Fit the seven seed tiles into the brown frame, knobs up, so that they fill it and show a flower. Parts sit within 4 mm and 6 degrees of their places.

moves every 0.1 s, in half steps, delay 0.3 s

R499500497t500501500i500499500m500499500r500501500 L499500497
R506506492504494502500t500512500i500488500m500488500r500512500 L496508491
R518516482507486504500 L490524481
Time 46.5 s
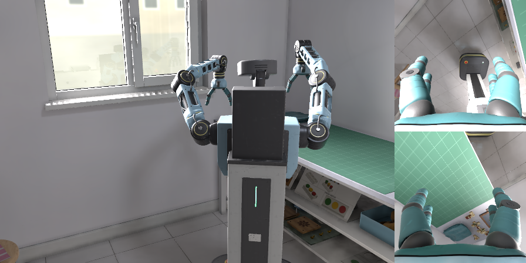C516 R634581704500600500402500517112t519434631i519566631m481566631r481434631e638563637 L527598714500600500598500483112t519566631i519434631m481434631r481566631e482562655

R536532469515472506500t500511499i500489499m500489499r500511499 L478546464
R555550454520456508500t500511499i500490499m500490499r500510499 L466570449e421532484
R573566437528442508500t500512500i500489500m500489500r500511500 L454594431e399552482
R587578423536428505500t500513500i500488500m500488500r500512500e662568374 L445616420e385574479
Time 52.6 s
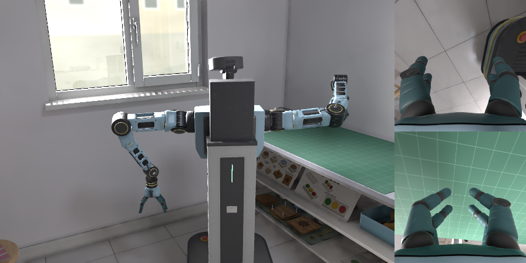C516 R688628723500600500557500418031t519476631i519524631m481524631r481476631e662605656 L434731669500600500600500500112t519566631i519434631m481434631r481566631e407608647

B562535528
B561534527
B559532526
B556531525
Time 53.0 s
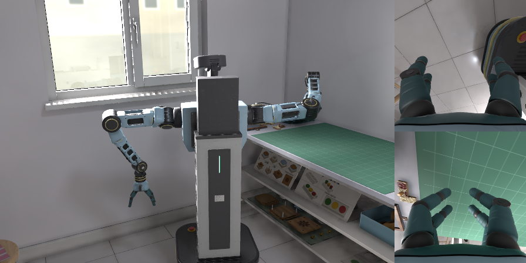C516 R665628764500600500564500423031t519476631i519524631m481524631r481476631e644605694 L416731688500600500600500509112t519566631i519434631m481434631r481566631e392608663

B552529524
B548527522
B544524520
B540522518
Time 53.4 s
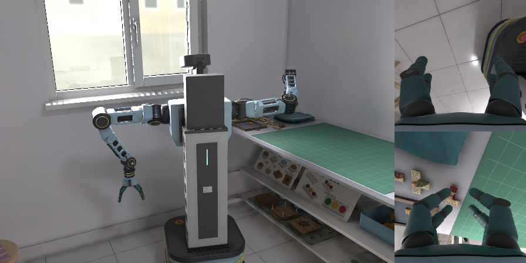C516 R640628799500600499570500429031t519476631i519524631m481524631r481476631e625605728 L398731703500600500599500517112t519566631i519434631m481434631r481566631e376608677

B535519515
B529516513
B523512510
B517509508
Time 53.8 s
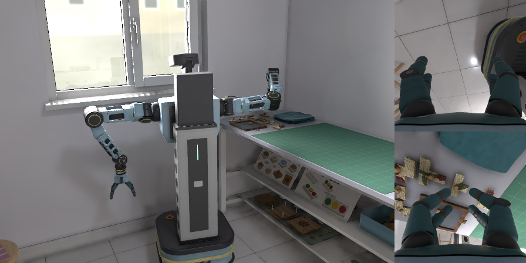C516 R620628823500600500574500433031t519476631i519524631m481524631r481476631e609605753 L385731714500600500597500523112t519566631i519434631m481434631r481566631e363608687

B511506505
hold
hold
hold
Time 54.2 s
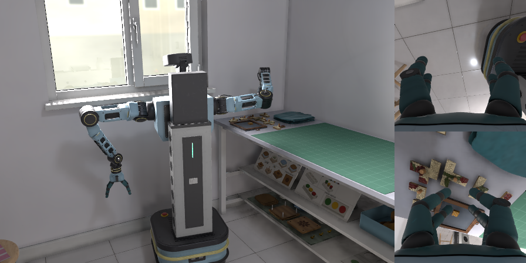C516 R610628835500600500576500435031t519476631i519524631m481524631r481476631e599605766 L378731718500600500597500525112t519566631i519434631m481434631r481566631e356608692

R498508499
R495516502
R493530501
R493542501
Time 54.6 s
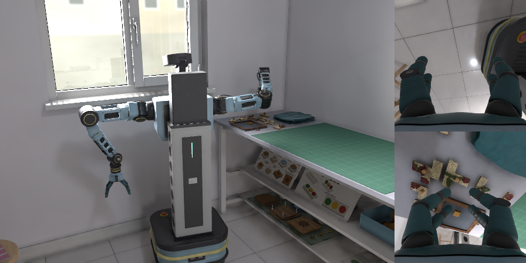C516 R610628835500600500576500435031t519476631i519524631m481524631r481476631e598605767 L377731719500600500597500526112t519566631i519434631m481434631r481566631e355608692

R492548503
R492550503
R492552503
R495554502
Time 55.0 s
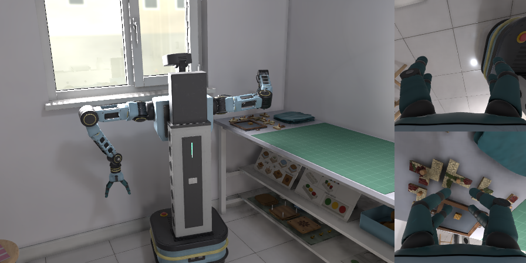C516 R609633835500600500576500435031t519476631i519524631m481524631r481476631e598605766 L377731719500600500597500526112t519566631i519434631m481434631r481566631e355608692

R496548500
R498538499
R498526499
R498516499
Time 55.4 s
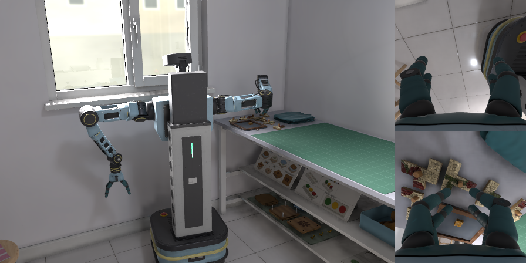C516 R608642836500600499576500435031t519476631i519524631m481524631r481476631e599605763 L377731719500600500597500526112t519566631i519434631m481434631r481566631e355608692

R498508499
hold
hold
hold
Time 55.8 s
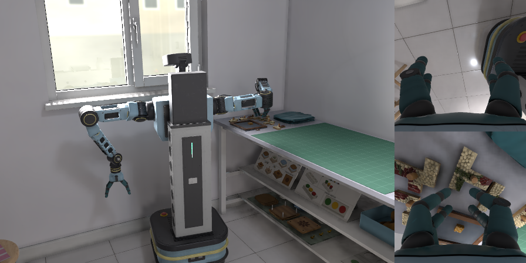C516 R608646836500600500576500435031t519476631i519524631m481524631r481476631e599604762 L377731719500600500597500526112t519566631i519434631m481434631r481566631e355608692

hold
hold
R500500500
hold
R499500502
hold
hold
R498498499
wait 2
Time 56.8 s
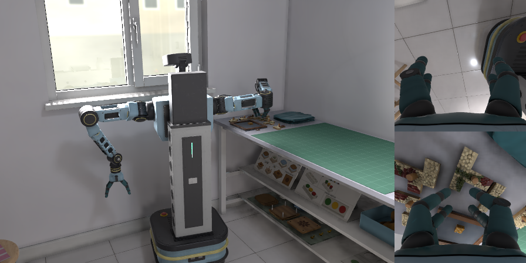C516 R607647836500600500576500435031t519476631i519524631m481524631r481476631e599604762 L377731719500600500597500526112t519566631i519434631m481434631r481566631e355608692

R499490497
R501480498
R505468498500508500500
R510464498500520500500
R516474499500534500500
R523488499501546498500
